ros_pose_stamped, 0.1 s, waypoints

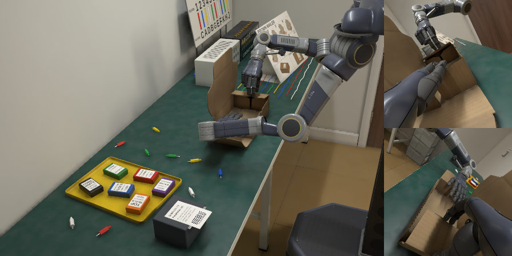R 479 -71 104, 1 16 -99, 0 99 16, 62, tips 15 -1 125, 23 76 125, 6 76 125, -10 40 66, -21 39 60. L 479 170 7, -11 -45 -89, -8 89 -44, 28, tips 51 -105 74, 27 -143 97, 5 -153 102, -17 -145 97, -39 -123 85. Base. Camera -6 1482 858, 40 -77 -50, -90 -43 -5
right_pose: {position: {x: 0.4794, y: -0.0709, z: 0.1036}, orientation: {x: 0.002, y: 0.997, z: 0.079, w: 0.003}}
right_gripper: {position: 0.0616}
right_thumb: {thumb_x: 0.0146, thumb_y: -0.0006, thumb_z: 0.1246}
right_index: {index_x: 0.0234, index_y: 0.0758, index_z: 0.1255}
right_middle: {middle_x: 0.0062, middle_y: 0.0761, middle_z: 0.1254}
right_ring: {ring_x: -0.0099, ring_y: 0.0400, ring_z: 0.0662}
right_little: {little_x: -0.0215, little_y: 0.0391, little_z: 0.0597}
left_pose: {position: {x: 0.4792, y: 0.1704, z: 0.0073}, orientation: {x: 0.028, y: -0.971, z: 0.230, w: 0.063}}
left_gripper: {position: 0.0284}
left_thumb: {thumb_x: 0.0514, thumb_y: -0.1047, thumb_z: 0.0742}
left_index: {index_x: 0.0267, index_y: -0.1433, index_z: 0.0967}
left_middle: {middle_x: 0.0045, middle_y: -0.1530, middle_z: 0.1019}
left_ring: {ring_x: -0.0175, ring_y: -0.1450, ring_z: 0.0974}
left_little: {little_x: -0.0393, little_y: -0.1231, little_z: 0.0849}
base: {forward: 0.0000, left: 0.0000, turn_left: 0.000}

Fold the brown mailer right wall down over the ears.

right_pose: {position: {x: 0.4795, y: -0.0720, z: 0.1038}, orientation: {x: 0.002, y: 0.997, z: 0.078, w: 0.003}}
right_gripper: {position: 0.0000}
right_thumb: {thumb_x: 0.0179, thumb_y: 0.0531, thumb_z: 0.1132}
right_index: {index_x: 0.0223, index_y: 0.0557, index_z: 0.1213}
right_middle: {middle_x: 0.0052, middle_y: 0.0572, middle_z: 0.1190}
right_ring: {ring_x: -0.0099, ring_y: 0.0400, ring_z: 0.0632}
right_little: {little_x: -0.0205, little_y: 0.0391, little_z: 0.0567}
left_pose: {position: {x: 0.4759, y: 0.1695, z: 0.0015}, orientation: {x: 0.032, y: -0.971, z: 0.228, w: 0.069}}
left_gripper: {position: 0.0285}
left_thumb: {thumb_x: 0.0526, thumb_y: -0.1046, thumb_z: 0.0751}
left_index: {index_x: 0.0271, index_y: -0.1427, index_z: 0.0971}
left_middle: {middle_x: 0.0046, middle_y: -0.1532, middle_z: 0.1017}
left_ring: {ring_x: -0.0173, ring_y: -0.1449, ring_z: 0.0978}
left_little: {little_x: -0.0399, little_y: -0.1201, little_z: 0.0884}
base: {forward: 0.0004, left: -0.0009, turn_left: -0.001}
